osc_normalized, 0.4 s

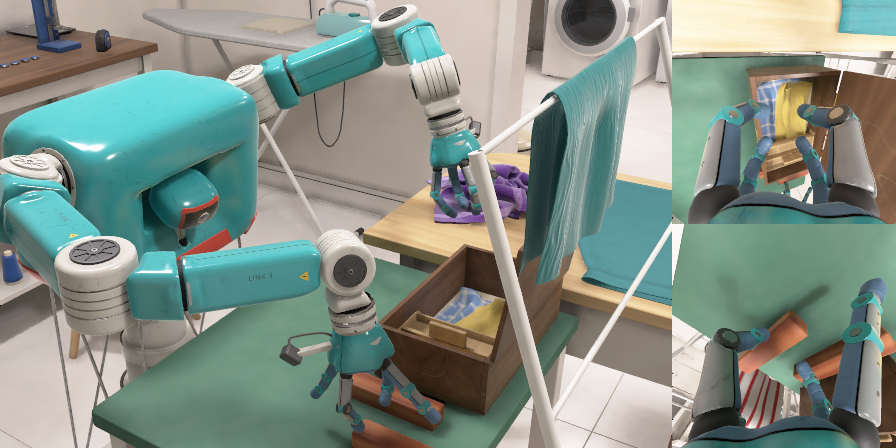R 613 -209 60, 20 -1 -98, 5 100 0, 47, tips 0 -30 123, 91 0 113, 0 30 123, -97 0 108. L 565 195 187, 35 -2 -94, 68 70 24, 44, tips 0 29 123, 29 0 123, 0 -29 123, -29 0 123. Base. Camera 1025 -934 737, -48 76 -44, 85 53 -1

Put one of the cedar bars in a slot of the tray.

[0.046, 0.002, -0.165, -0.012, -0.003, 0.015, 0.26, 0.000, 0.000, 0.000, 0.000, 0.000, 0.000, 0.000, 0.000, 0.000, 0.000, 0.000, 0.000, 0.000, 0.000, 0.000, 0.000, 0.000, 0.000, 0.30, 0.000, 0.000, 0.000, 0.000, 0.000, 0.000, 0.000, 0.000, 0.000, 0.000, 0.000, 0.000, 0.000, 0.000, 0.000]
